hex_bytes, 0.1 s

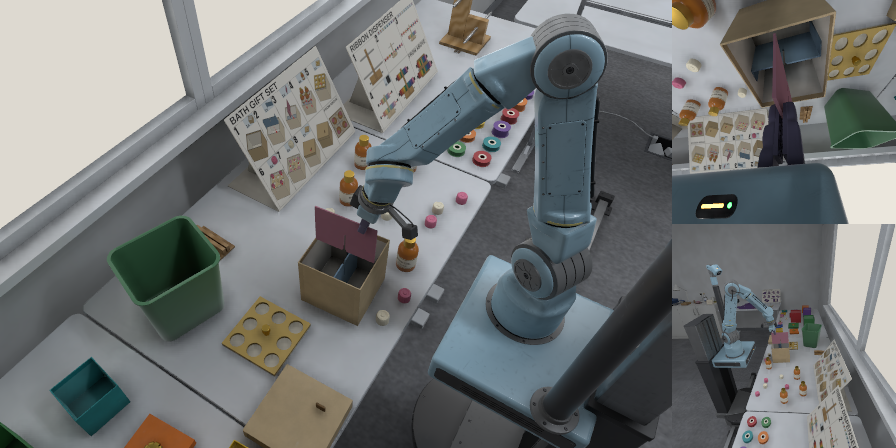R 63 823 696, -19 98 10, -47 0 -88, 2. Base. Camera 1093, 0 76 65, 100 -1 0

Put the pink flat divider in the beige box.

807802819800800800FFF800800800
